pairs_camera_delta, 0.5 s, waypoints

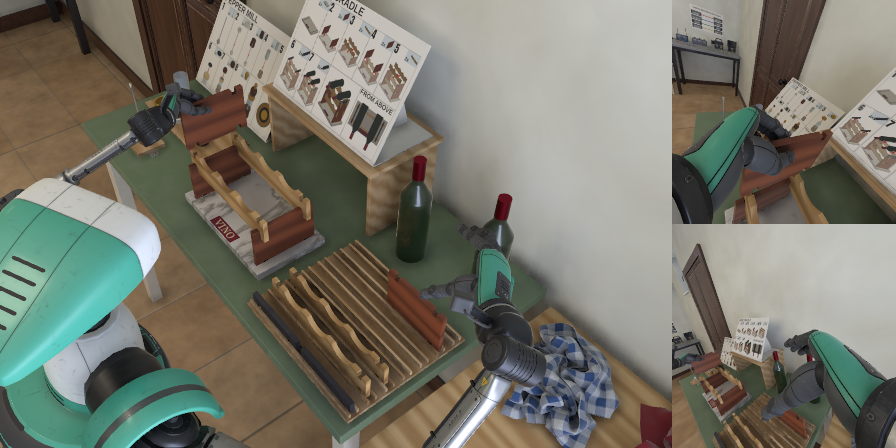R 168 57 1029, -52 -11 85, 54 -81 23, 96, tips 15 -12 123, 21 106 124, 4 106 125, -13 107 122, -28 104 102. L -318 -284 1631, 67 3 74, 49 73 -48, 7, tips 16 -34 124, 21 -58 126, 4 -55 125, -13 -51 122, -28 -53 109. Base. Camera 2087, 0 -70 -71

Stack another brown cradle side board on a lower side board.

R: position x=+0 y=+0 z=+0 thumb thumb_x=+0 thumb_y=+0 thumb_z=+0 | L: position x=-4 y=+4 z=+8 rotation rx=-0.1 ry=-0.6 rz=-0.6 grip=-7 thumb thumb_x=+1 thumb_y=-17 thumb_z=-6 index index_x=-1 index_y=+10 index_z=-4 middle middle_x=+0 middle_y=+5 middle_z=-3 ring ring_x=+1 ring_y=+2 ring_z=-1 little little_x=+1 little_y=+0 little_z=-1 | base forward=+0 left=+0 turn_left=+0.0
